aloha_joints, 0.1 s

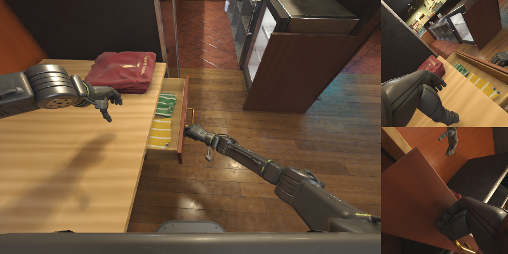R joints 32 20 -65 59 -5 26 42, 542 20 684, 38 61 -70, 37 59 72, 0, tips 9 34 103, 18 36 102, 3 41 104, -10 42 102, -23 44 92. L joints 115 72 -120 129 60 -57 59, 469 246 943, 0 0 -100, -99 15 0, 59, tips 12 -4 105, 18 -75 105, 3 -75 105, -11 -76 102, -23 -76 91. Torso joints 671. Base. Head 0 54. Camera 125 -2 1331, 58 0 -81, 0 -100 0
[2.000, 1.255, -2.095, 2.255, 1.049, -0.991, 1.023, 0.73, 0.012, -0.004, 0.105, 0.018, -0.075, 0.105, 0.003, -0.075, 0.105, -0.011, -0.076, 0.102, -0.023, -0.076, 0.091, 0.564, 0.351, -1.140, 1.037, -0.091, 0.457, 0.730, 0.00, 0.009, 0.034, 0.103, 0.018, 0.036, 0.102, 0.003, 0.041, 0.104, -0.010, 0.042, 0.102, -0.023, 0.044, 0.092, 0.671, 0.000, 0.000, 0.000, -0.001, 0.950]

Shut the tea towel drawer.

[2.000, 1.258, -2.096, 2.252, 1.052, -0.988, 1.018, 0.73, 0.013, -0.003, 0.105, 0.018, -0.075, 0.105, 0.003, -0.075, 0.105, -0.011, -0.076, 0.102, -0.023, -0.076, 0.092, 0.575, 0.254, -1.143, 0.976, -0.097, 0.423, 0.713, 0.00, 0.009, 0.036, 0.102, 0.022, 0.047, 0.106, 0.004, 0.042, 0.105, -0.010, 0.042, 0.102, -0.023, 0.044, 0.092, 0.671, 0.000, 0.000, 0.000, -0.002, 0.949]
